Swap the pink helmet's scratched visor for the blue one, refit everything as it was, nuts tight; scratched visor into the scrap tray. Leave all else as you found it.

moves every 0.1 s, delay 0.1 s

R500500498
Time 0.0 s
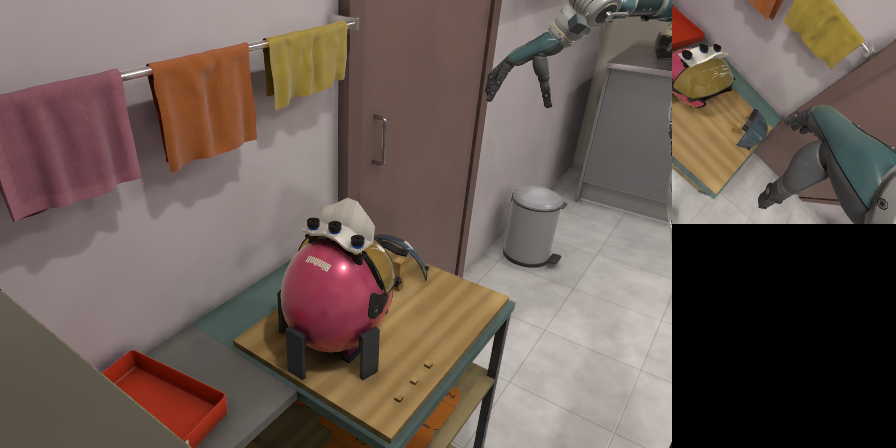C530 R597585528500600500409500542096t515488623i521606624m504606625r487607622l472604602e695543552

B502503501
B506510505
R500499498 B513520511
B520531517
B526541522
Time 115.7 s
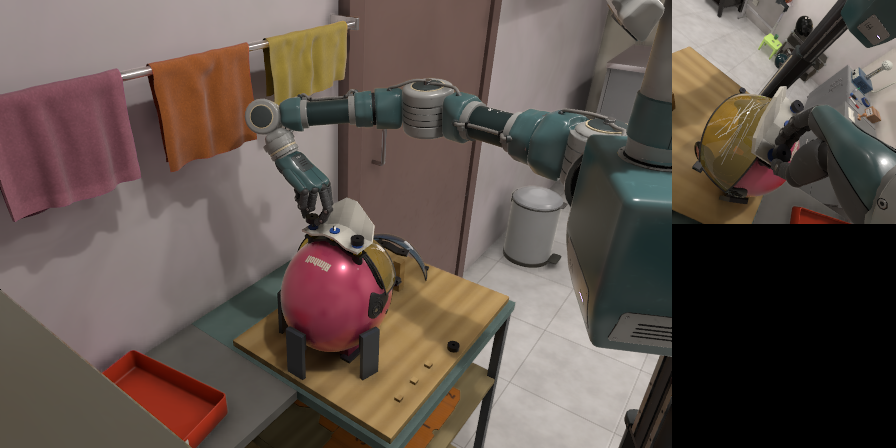C530 R489638498500600500581500442019t515531624i523563625m506567625r490543556l478542551e546581500

R501495498
R501488498
R507482494500502500500
R518480487500506500500
R531484478500511500500
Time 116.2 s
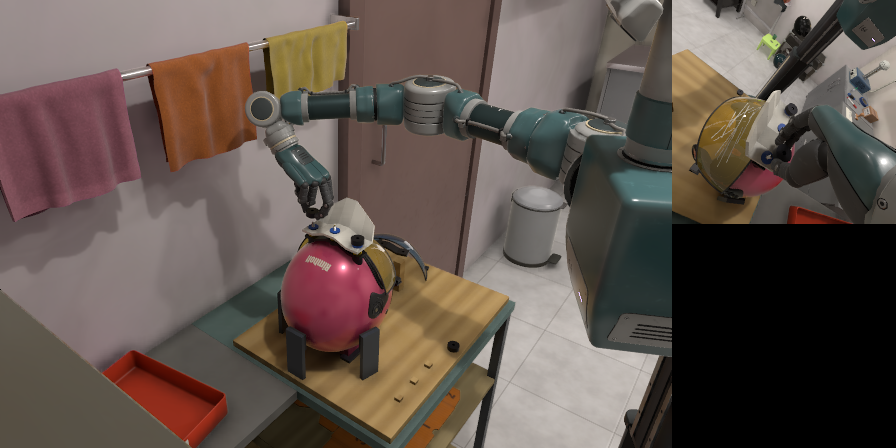C530 R491633496500600500580500440019t515531624i523563625m506567625r490543556l478542551e547579501

R541490471500516500500t500511497i500497499
R547496466500518500500t500513496m500490496
R548497464499519500500t500515496i499496499
R548499466499519500500t500516495i499495499m500489496
R548503473499520499500
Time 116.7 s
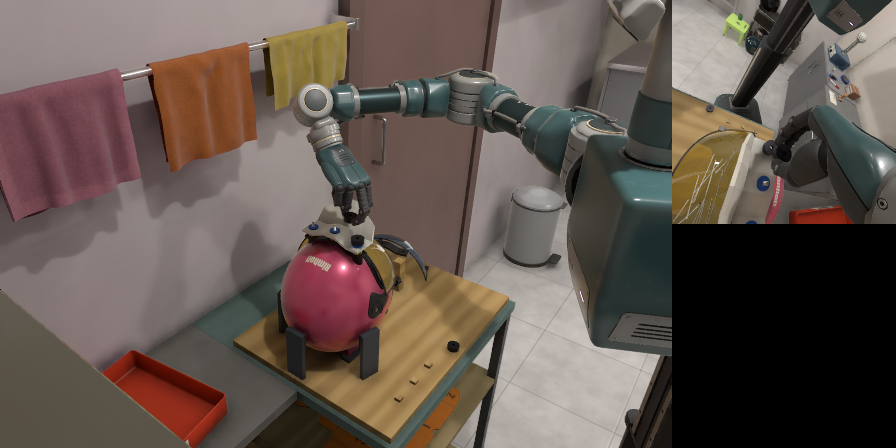C530 R512629482500600501560501420019t515531624i523563625m506567625r490543556l478542551e569579514

R548507483499520499500t500515495
R547511494499521500500
R545516502499521500500
R542521507499521500500t500513496i499497498m500490496
R538529509499520500500t500511497i500498499m500491497
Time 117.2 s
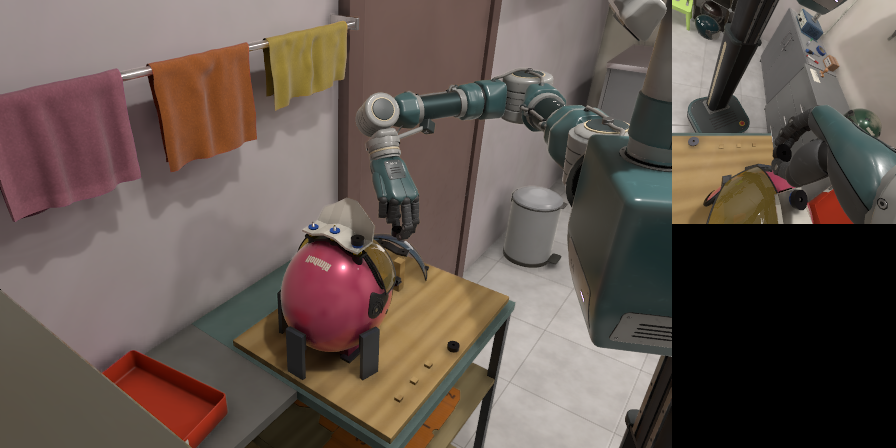C530 R535635477500600501528501404019t515531624i523563625m506567625r490543556l478542551e598581520

R533538511499519500500t499509497i500499499m500492497
R527546512500517500500i500498500
R519551513500515500500t500511497m499491497
R513553513500513500500t500513496i499497499m499490496
R509554513500512500500t500515496i499496499
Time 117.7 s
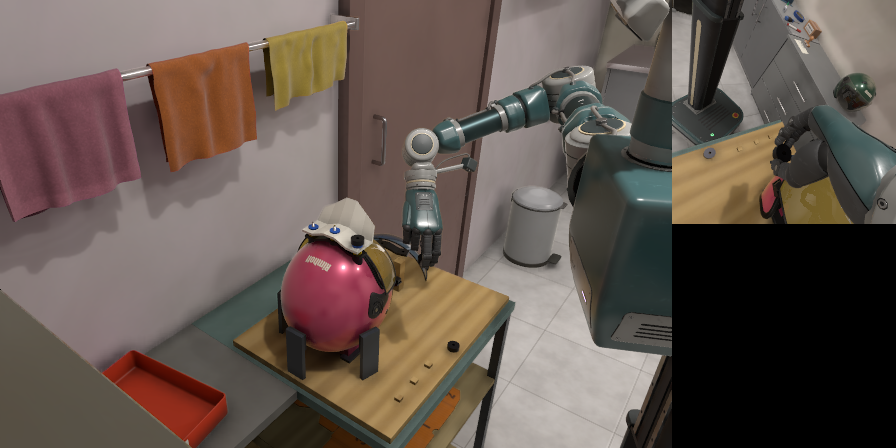C530 R549657483500600500498500400019t515531624i524563625m506567625r490543556l478542551e619579518

R507555513500511500500t500516495i499495498m500489495
R506555512501510500500e488509502
R507554512501510500500
R507554512500510501500
R507554512500510501500e475512503
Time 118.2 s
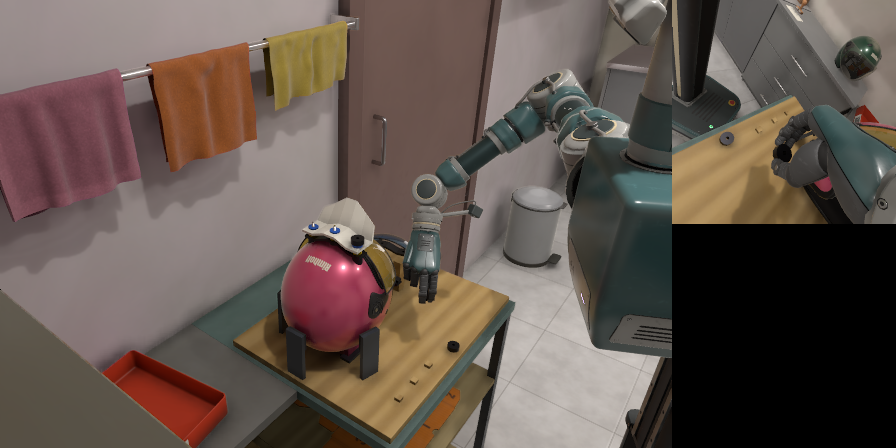C530 R553685490501600500479500402018t515531624i523562624m506566625r490543556l478542551e615582519

R506555511501509501500e469515502
R504549508501507500500e471519500
R502539503e478521499
R501526499e488518498
R500515498t500513496i500497500m500490497
